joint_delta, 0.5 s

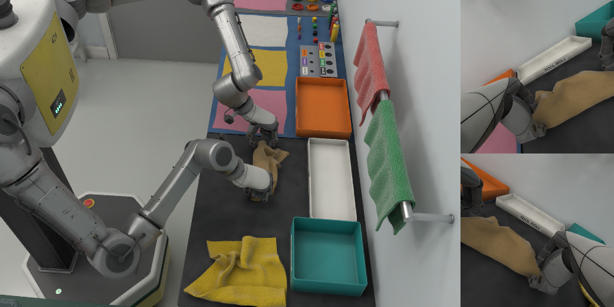R joints 30 20 -47 103 5 -83 63, 630 -59 17, 2 9 -100, 100 -5 2, 11, tips 15 31 134, 17 69 135, 7 47 77, -11 44 69. L joints 74 47 -92 96 -141 52 -89, 643 124 17, 2 -11 -99, -100 -2 -2, 14, tips 15 -28 133, 17 -69 135, 7 -47 76, -11 -44 67. Torso joints 702. Base. Camera 608 -766 1036, -5 64 -77, 100 7 0

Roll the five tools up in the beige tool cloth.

R501499500498501501500492t501504499i500495499m500500494r500502495 L500500500502499502501488t501493499i501507499m500499495r500498495 B500500500
